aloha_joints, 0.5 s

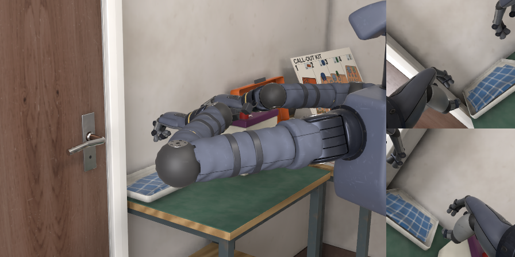R joints 84 10 -83 99 21 -69 70, 598 132 173, 50 17 -85, 76 39 52, 40, tips 15 19 124, 24 74 125, 7 74 125, -10 40 66, -22 39 60. L joints 71 81 -69 136 23 -72 74, 522 340 171, 50 17 -85, -84 -15 -52, 40, tips 19 -21 124, 24 -77 126, 6 -75 126, -10 -40 66, -21 -39 60. Torso joints 581. Base. Camera -884 1220 687, 79 -55 -27, -57 -82 0
[1.239, 1.409, -1.209, 2.377, 0.407, -1.253, 1.299, 0.42, 0.019, -0.021, 0.124, 0.024, -0.077, 0.126, 0.006, -0.075, 0.126, -0.010, -0.040, 0.066, -0.021, -0.039, 0.060, 1.469, 0.172, -1.449, 1.720, 0.366, -1.212, 1.216, 0.41, 0.015, 0.019, 0.124, 0.024, 0.074, 0.125, 0.007, 0.074, 0.125, -0.010, 0.040, 0.066, -0.022, 0.039, 0.060, 0.581, 0.000, 0.000, 0.000]

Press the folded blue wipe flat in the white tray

[1.238, 1.409, -1.210, 2.376, 0.406, -1.251, 1.299, 0.28, 0.056, -0.104, 0.073, 0.026, -0.139, 0.102, 0.004, -0.152, 0.104, -0.017, -0.144, 0.099, -0.042, -0.119, 0.090, 1.469, 0.171, -1.449, 1.719, 0.366, -1.212, 1.216, 0.41, 0.015, 0.019, 0.124, 0.023, 0.074, 0.125, 0.007, 0.074, 0.125, -0.010, 0.040, 0.066, -0.021, 0.040, 0.059, 0.581, 0.000, 0.000, 0.000]
